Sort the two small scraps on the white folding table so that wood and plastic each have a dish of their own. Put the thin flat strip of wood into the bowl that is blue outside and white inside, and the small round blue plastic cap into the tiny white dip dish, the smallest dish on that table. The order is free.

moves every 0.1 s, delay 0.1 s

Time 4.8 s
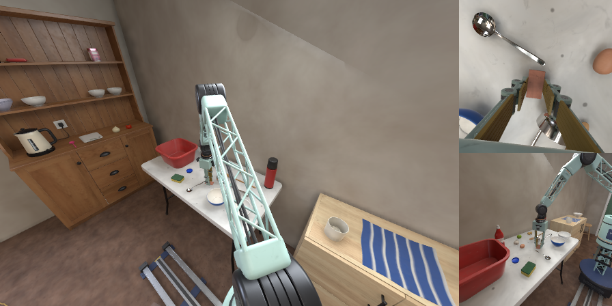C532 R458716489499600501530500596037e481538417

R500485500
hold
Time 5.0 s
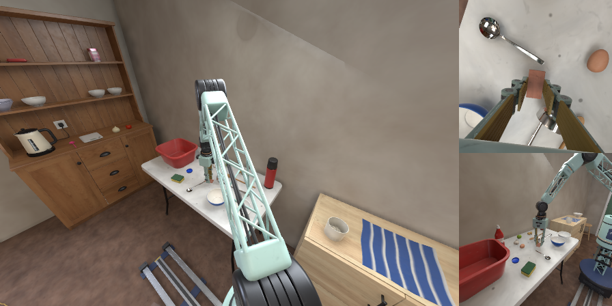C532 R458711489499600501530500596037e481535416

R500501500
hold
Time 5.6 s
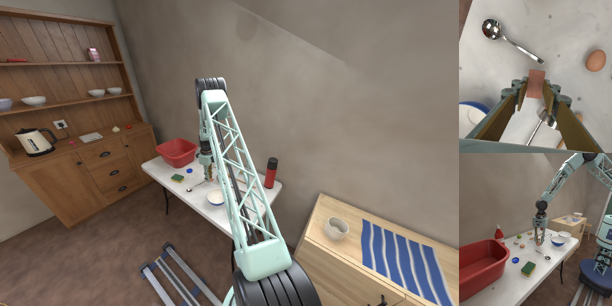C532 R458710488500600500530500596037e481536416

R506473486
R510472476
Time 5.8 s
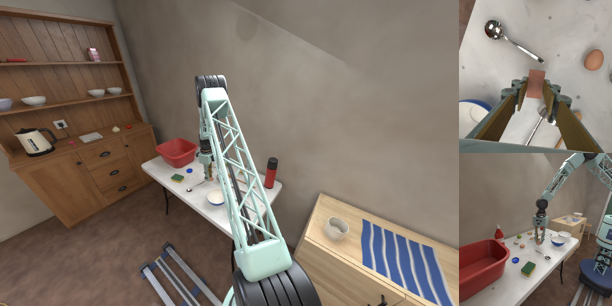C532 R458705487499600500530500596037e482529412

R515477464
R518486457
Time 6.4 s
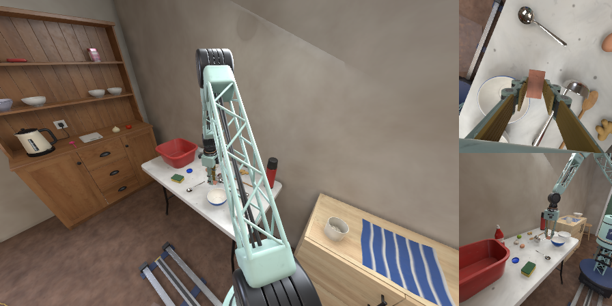C532 R469697464499600502530498595037e488512402

R518504457
R516507463
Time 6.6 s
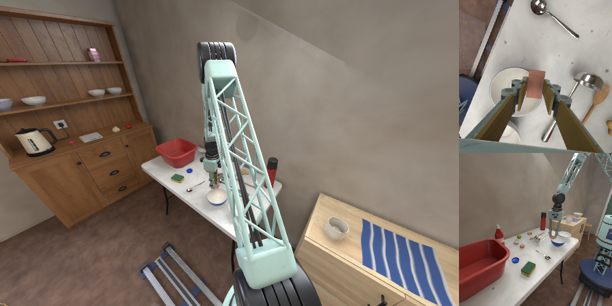C532 R474697451499600502530499595037e490507399

R511509474
R507510485
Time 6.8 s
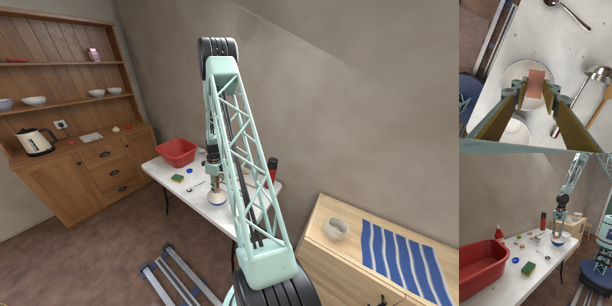C532 R477699444499600501530499596037e491506398

R503507494
R501503498499500499500
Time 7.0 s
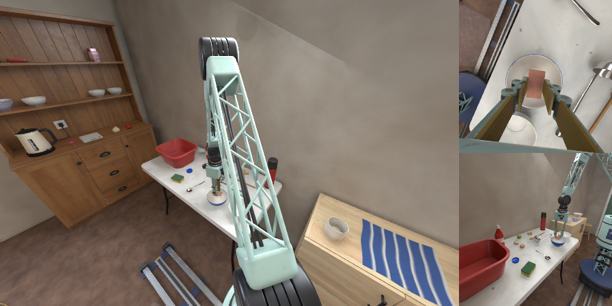C532 R479701442499600500530500596037e491507399

hold
hold
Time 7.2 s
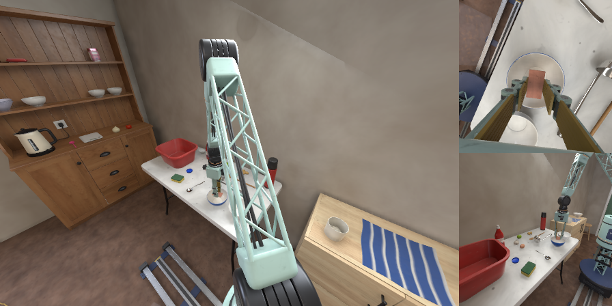C532 R479701441500600500530500596037e491507399

R500509501
R500518500
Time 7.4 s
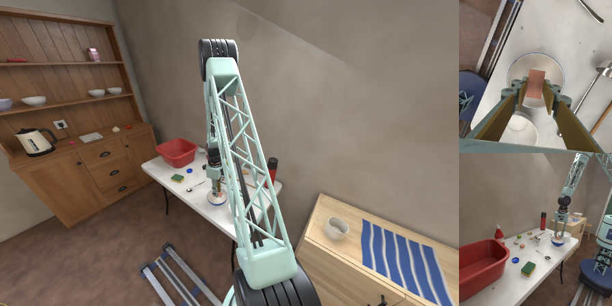C532 R479701442500600500530500596037e490508400

R500527501
R500529500
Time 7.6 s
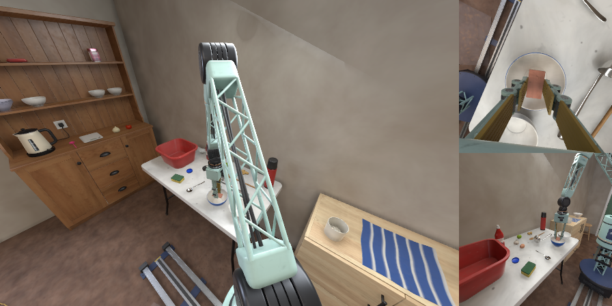C532 R479706441500600499530500596037e489513403

R500527501
R500521500
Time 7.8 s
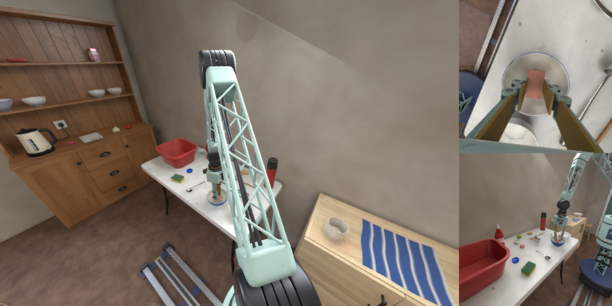C532 R479711442500600499530501596037e489515405

R500512500
R500506500501500500510
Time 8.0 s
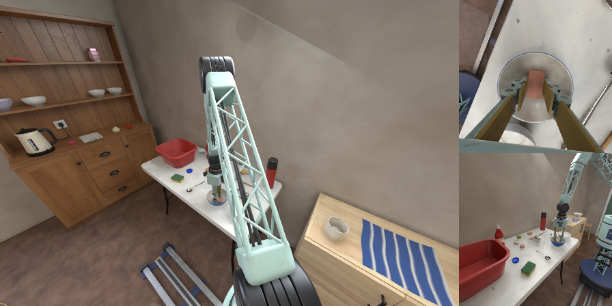C532 R479716442500600499530500596037e488519408

R500501499500500500508
R500500500
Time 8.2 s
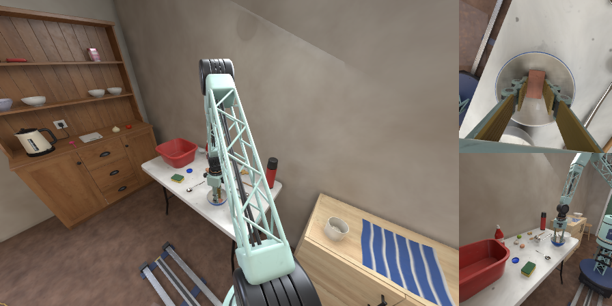C532 R479718442500600500530500596037e488520408

hold
R500500500
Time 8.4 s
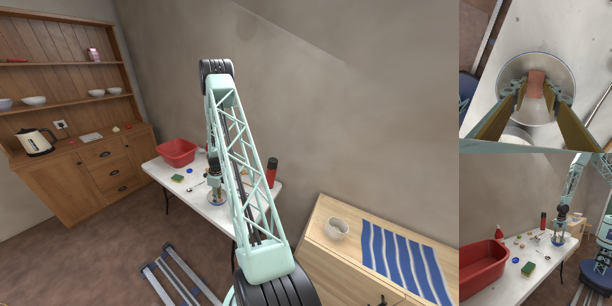C532 R479718442500600500530500596045e488520408

hold
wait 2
R500490500500501500500
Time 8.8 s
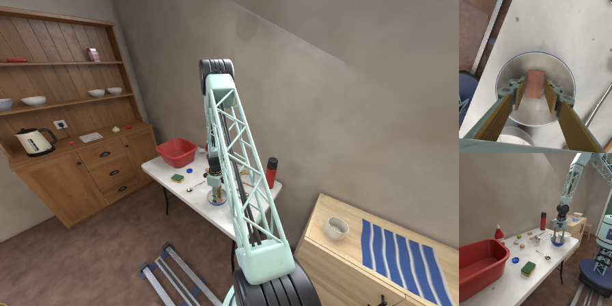C532 R479718442500600500530500596045e488520408

R500479500500503500500
R501466500500505500500
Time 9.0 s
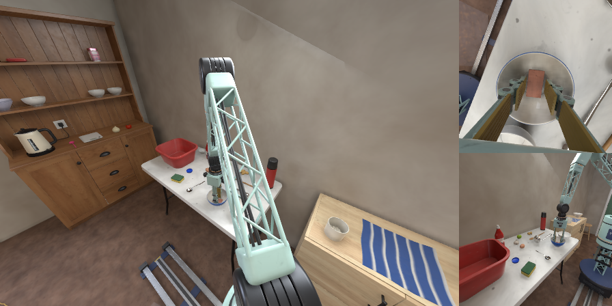C532 R479715441500600500531500595045e488519407

R502459502500507500460
R506452506500509500460
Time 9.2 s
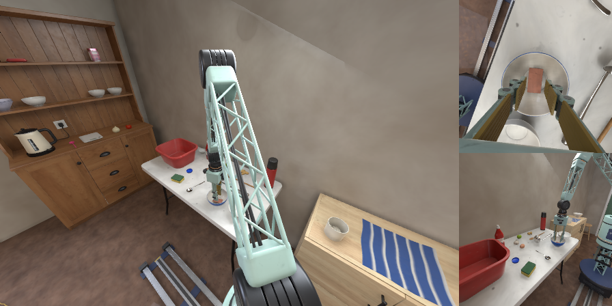C532 R479705442500600501536499593045e490510401

R510451511499510500460
R517456518499510500460
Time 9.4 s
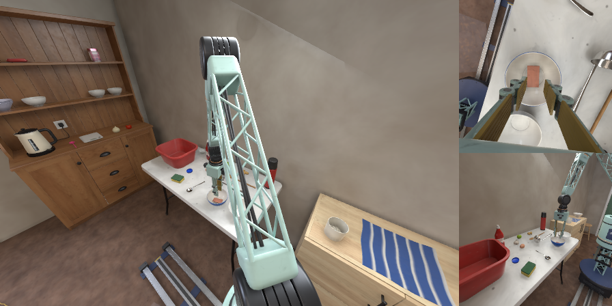C532 R481696443500600501542499591036e492506398

R523463524499510500471
R529474529499511500500
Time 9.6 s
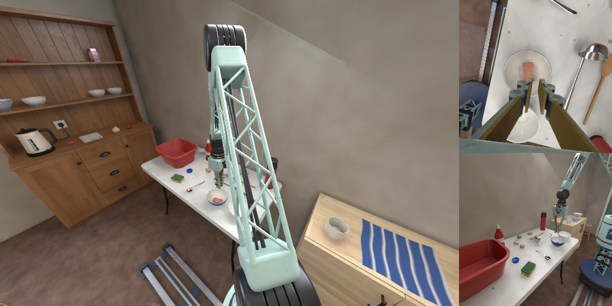C532 R486685449500600501550499587001e499498392

R531483531499510500500
R527492527499507499500
